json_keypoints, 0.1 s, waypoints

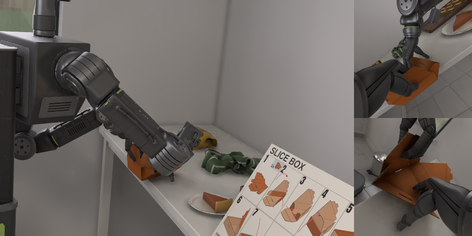R 485 -100 873, 1 1 -100, 9 100 1, 81, tips 13 -9 104, 18 87 105, 3 88 105, -10 88 102, -23 86 87. L 397 -36 923, 5 -13 -99, -95 31 -9, 0, tips 14 -36 102, 17 -46 104, 3 -46 104, -11 -45 102, -23 -45 92. Base. Camera -618 -1321 1469, 66 71 -23, 74 -66 10
{"right": {"points": [484.4, -101.0, 993.1, 481.1, -149.9, 872.5, 489.8, -49.7, 873.6], "thumb": [12.8, -9.0, 103.5], "index": [17.5, 87.4, 104.8], "middle": [3.4, 88.0, 105.3], "ring": [-10.5, 88.4, 102.3], "little": [-23.4, 86.3, 86.6]}, "left": {"points": [390.2, -21.0, 1042.0, 387.2, -33.2, 922.3, 406.1, -39.4, 924.1], "thumb": [14.1, -36.1, 101.8], "index": [17.2, -45.8, 104.3], "middle": [3.2, -46.1, 103.9], "ring": [-11.0, -44.9, 102.3], "little": [-23.5, -45.1, 92.2]}, "base": [0.0, 0.0, 0.000]}

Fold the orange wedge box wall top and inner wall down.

{"right": {"points": [485.3, -98.7, 988.4, 481.7, -150.3, 869.2, 489.9, -51.3, 867.5], "thumb": [12.8, -9.2, 104.3], "index": [17.5, 87.5, 105.0], "middle": [3.2, 88.2, 106.7], "ring": [-10.4, 87.8, 102.3], "little": [-23.0, 86.0, 87.2]}, "left": {"points": [391.7, -19.6, 1042.2, 388.7, -33.4, 922.6, 407.7, -39.6, 924.5], "thumb": [15.2, -49.3, 95.7], "index": [17.0, -37.7, 100.8], "middle": [3.3, -44.0, 102.8], "ring": [-10.5, -42.7, 101.2], "little": [-23.3, -44.0, 92.1]}, "base": [0.0, -0.1, 0.000]}
